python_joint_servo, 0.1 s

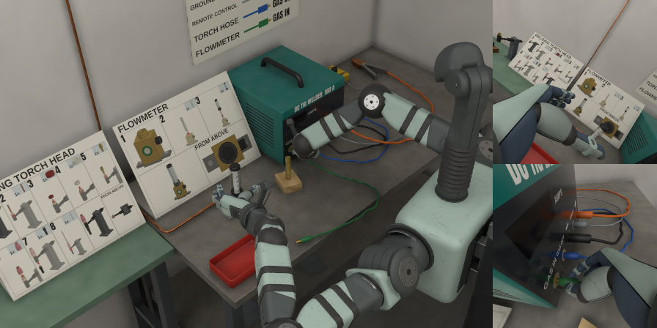R joints 111 -2 32 75 68 1 116, 631 -218 66, 76 -6 -65, -32 -90 -30, 0, tips 7 32 103, 13 51 105, 6 38 53, -8 35 47. L joints 148 83 46 139 29 26 22, 489 203 296, 51 -83 -23, -83 -54 12, 81, tips 13 10 103, 18 -89 104, 3 -89 105, -11 -90 102. Torso joints 723. Base. Camera -298 1012 1322, 52 -56 -65, -76 -65 -6
right.servo_j([1.929, -0.032, 0.563, 1.303, 1.182, 0.024, 2.024])
right.gripper.move(0.000)
right.move_thumb(0.007, 0.032, 0.103)
right.move_index(0.013, 0.051, 0.105)
right.move_middle(0.006, 0.038, 0.053)
right.move_ring(-0.008, 0.035, 0.047)
left.servo_j([2.587, 1.453, 0.796, 2.418, 0.511, 0.446, 0.377])
left.gripper.move(0.081)
left.move_thumb(0.013, 0.010, 0.103)
left.move_index(0.018, -0.089, 0.104)
left.move_middle(0.003, -0.089, 0.105)
left.move_ring(-0.011, -0.090, 0.102)
torso.move(0.723)
base.move(0.000, 0.000, 0.000)

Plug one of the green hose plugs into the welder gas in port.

right.servo_j([1.923, -0.030, 0.556, 1.278, 1.166, 0.025, 2.007])
right.move_thumb(0.016, 0.054, 0.093)
right.move_index(0.018, 0.027, 0.094)
right.move_middle(0.006, 0.037, 0.053)
right.move_ring(-0.008, 0.034, 0.048)
left.servo_j([2.583, 1.444, 0.794, 2.413, 0.504, 0.447, 0.377])
